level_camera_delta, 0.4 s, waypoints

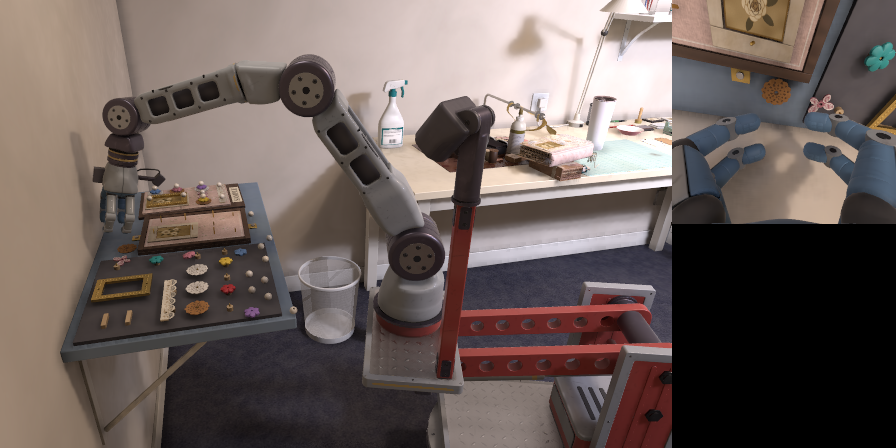R -488 499 990, -24 96 -14, 46 -1 -89, 43, tips 18 -31 131, 18 28 130, -18 29 131, -18 -29 130. Base. Camera 1382, 0 44 90, 100 0 0

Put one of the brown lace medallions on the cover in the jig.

R496515507501501499499t500502499i500500501m500499500r500500501 B500500500
